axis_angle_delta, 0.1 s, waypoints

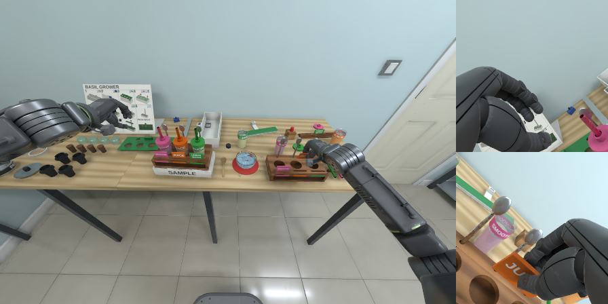R 591 -327 157, 34 -5 -94, 94 -1 34, 1, tips 12 33 105, 19 46 106, 5 46 105, -9 36 47, -18 35 43. L 548 320 347, 52 -1 -86, -86 -1 -52, 20, tips 12 -23 105, 20 -56 105, 5 -56 105, -8 -34 56, -18 -33 50. Base. Head 0 43. Camera 136 0 599, 73 0 -68, 0 -100 0

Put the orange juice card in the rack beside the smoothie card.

right position: -0.7 -0.4 -2.4; rotation: -0.73 0.66 -0.18 0.1; gripper: 0.0; thumb: 0.1 0.9 -0.3; index: -0.1 -0.6 -0.2; middle: 0.0 -0.3 -0.1; ring: 0.1 -0.1 0.1; little: 0.0 0.0 0.0
left position: 0.0 0.0 0.0; gripper: 2.1; thumb: 0.0 0.0 0.0; index: 0.0 0.0 0.0; middle: 0.0 0.0 0.0; ring: 0.0 0.0 0.0; little: 0.1 0.1 -0.1
base: 0.1 -0.1 0.0
head: 0.1 0.0
